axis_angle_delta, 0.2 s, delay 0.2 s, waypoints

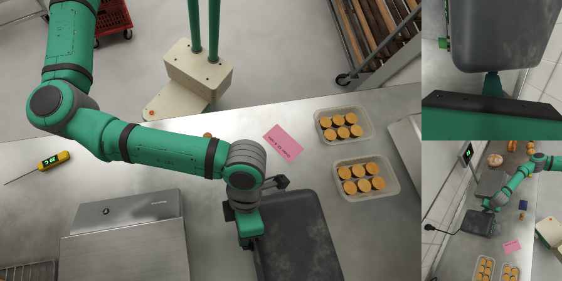R 385 744 998, 37 37 -85, 60 60 53, 0. Camera 395 646 1617, -28 -20 -94, -58 81 0

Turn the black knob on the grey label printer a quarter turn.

position: 0.3 0.2 -0.2; rotation: 0.55 -0.83 0.08 0.2
